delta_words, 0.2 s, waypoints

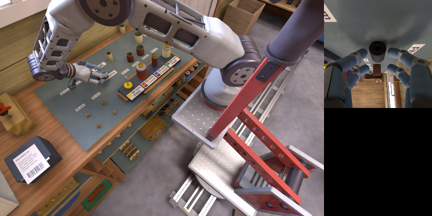R -301 575 517, 45 72 53, -76 0 65, 38, tips 18 -27 147, 18 26 146, -18 27 146, -18 -26 146. Base. Camera 1444, 1 87 49, 100 -1 0

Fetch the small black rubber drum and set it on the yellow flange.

R down 4 tipaway 0 close 1t500500500i500500500m500500500r500500500 B500500500
